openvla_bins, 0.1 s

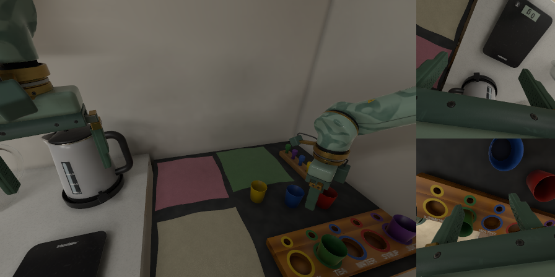R 286 154 471, 3 89 46, 69 -35 63, 69. L -226 50 273, 0 87 50, -88 24 -41, 110. Base. Head -28 30. Camera 1363, 0 -87 -50

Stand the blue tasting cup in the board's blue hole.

128 124 136 130 118 125 161 128 128 128 128 128 128 255 128 128 128 128 128
